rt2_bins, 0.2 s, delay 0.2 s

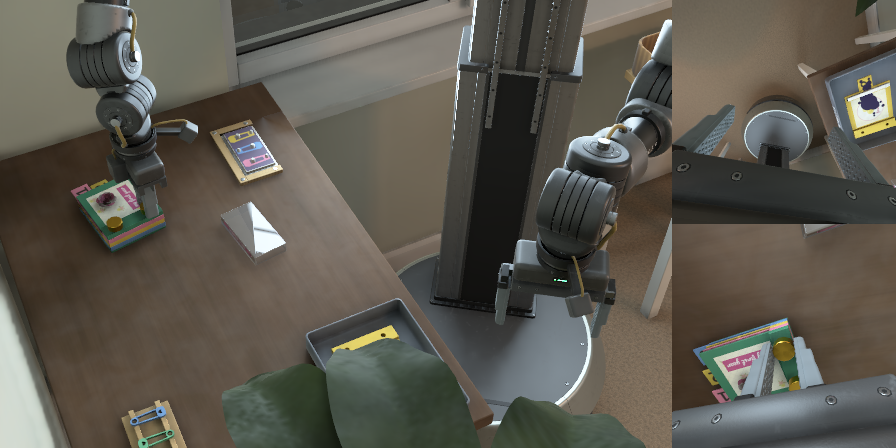R 284 -568 58, 0 0 -100, 76 65 0, 24. L 508 65 179, 0 0 -100, 0 -100 0, 110. Base. Camera 1330 -50 1181, -68 -13 -72, -19 98 -1

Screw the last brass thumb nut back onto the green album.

0 128 128 128 128 128 38 219 128 128 128 128 128 128 0 128 128 128
